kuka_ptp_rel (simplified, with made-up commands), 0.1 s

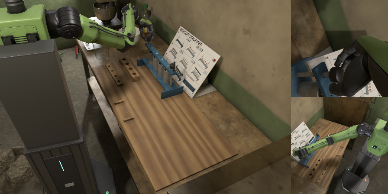R joints 28 47 73 -96 29, 449 -621 227, -44 -18 -88, 49 -87 -6, 36, tips 15 21 124, 24 72 126, 6 72 125, -10 40 66. Torso joints 887. Base. Camera -906 -228 969, 72 -20 -66, -26 -96 0

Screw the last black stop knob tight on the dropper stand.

PTP_REL {A1 -0.56, A2 -0.11, A3 0.72, A4 0.73, A5 -3.85}
GRIP(27.5)
SET_thumb({thumb_x 0.1, thumb_y 1.9, thumb_z 0.0})
SET_index({index_x 0.0, index_y -2.0, index_z 0.0})
SET_middle({middle_x 0.0, middle_y -1.6, middle_z 0.0})
